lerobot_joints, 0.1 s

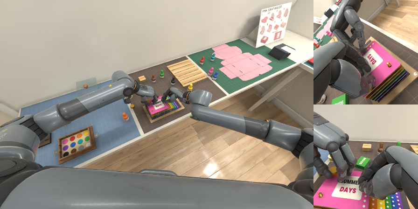R joints 35 56 -69 111 32 -18 73, 521 -12 88, -11 62 -78, 94 32 12, 0, tips 16 41 123, 24 52 125, 6 51 124, -13 41 61. L joints 30 51 -47 114 68 -54 -17, 505 72 82, 1 -4 -100, -34 94 -4, 13, tips 26 -41 120, 26 -70 124, 6 -71 125, -13 -41 64. Torso joints 696. Base. Head 4 56. Camera 118 3 639, 56 4 -83, 7 -100 0
{"right_j1.pos": 35.4, "right_j2.pos": 56.1, "right_j3.pos": -68.7, "right_j4.pos": 111.0, "right_j5.pos": 31.8, "right_j6.pos": -18.2, "right_j7.pos": 73.1, "right_grip.pos": 0, "right_thumb_x.pos": 16.1, "right_thumb_y.pos": 41.2, "right_thumb_z.pos": 122.9, "right_index_x.pos": 23.9, "right_index_y.pos": 52.2, "right_index_z.pos": 124.6, "right_middle_x.pos": 5.6, "right_middle_y.pos": 51.3, "right_middle_z.pos": 124.1, "right_ring_x.pos": -13.3, "right_ring_y.pos": 41.3, "right_ring_z.pos": 61.4, "left_j1.pos": 30.4, "left_j2.pos": 51.5, "left_j3.pos": -47.3, "left_j4.pos": 113.9, "left_j5.pos": 68.2, "left_j6.pos": -53.9, "left_j7.pos": -17.4, "left_grip.pos": 14, "left_thumb_x.pos": 25.6, "left_thumb_y.pos": -40.6, "left_thumb_z.pos": 119.7, "left_index_x.pos": 25.6, "left_index_y.pos": -69.8, "left_index_z.pos": 124.4, "left_middle_x.pos": 5.6, "left_middle_y.pos": -70.7, "left_middle_z.pos": 124.6, "left_ring_x.pos": -13.2, "left_ring_y.pos": -40.7, "left_ring_z.pos": 64.1, "t1.pos": 696.4, "forward.pos": 0.0, "left.pos": 0.0, "turn_left.pos": 0.0, "pan.pos": 3.9, "tilt.pos": 56.0}

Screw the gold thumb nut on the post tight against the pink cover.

{"right_j1.pos": 35.5, "right_j2.pos": 56.0, "right_j3.pos": -69.1, "right_j4.pos": 110.5, "right_j5.pos": 32.1, "right_j6.pos": -18.4, "right_j7.pos": 73.0, "right_grip.pos": 0, "right_thumb_x.pos": 16.2, "right_thumb_y.pos": 43.6, "right_thumb_z.pos": 122.2, "right_index_x.pos": 23.9, "right_index_y.pos": 49.7, "right_index_z.pos": 123.9, "right_middle_x.pos": 5.6, "right_middle_y.pos": 50.1, "right_middle_z.pos": 123.3, "right_ring_x.pos": -13.3, "right_ring_y.pos": 41.8, "right_ring_z.pos": 60.9, "left_j1.pos": 30.5, "left_j2.pos": 51.7, "left_j3.pos": -47.2, "left_j4.pos": 113.1, "left_j5.pos": 68.5, "left_j6.pos": -53.9, "left_j7.pos": -18.4, "left_grip.pos": 48, "left_thumb_x.pos": 13.5, "left_thumb_y.pos": -8.5, "left_thumb_z.pos": 123.2, "left_index_x.pos": 25.7, "left_index_y.pos": -72.3, "left_index_z.pos": 124.4, "left_middle_x.pos": 5.6, "left_middle_y.pos": -72.7, "left_middle_z.pos": 124.7, "left_ring_x.pos": -13.2, "left_ring_y.pos": -40.1, "left_ring_z.pos": 66.8, "t1.pos": 695.9, "forward.pos": 0.0, "left.pos": 0.0, "turn_left.pos": 0.0, "pan.pos": 3.9, "tilt.pos": 55.9}
